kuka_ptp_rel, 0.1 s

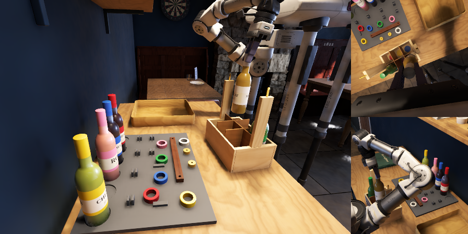R joints 19 121 -56 122 123 -107 127, 453 246 365, 24 -6 -97, -24 -97 0, 25. Torso joints 684. Base. Camera 852 889 427, -18 -90 -40, -98 18 2

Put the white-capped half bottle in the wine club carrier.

GRIP(0.0)
